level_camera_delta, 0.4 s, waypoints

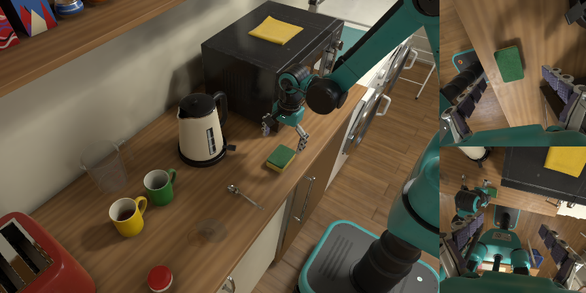R 264 361 844, 0 100 0, 62 0 78, 116. L 175 757 705, -2 100 0, -76 -2 65, 116. Camera 846, -3 74 68, 100 4 0

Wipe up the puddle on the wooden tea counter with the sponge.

R500500500500500500500 L503509500500496497500
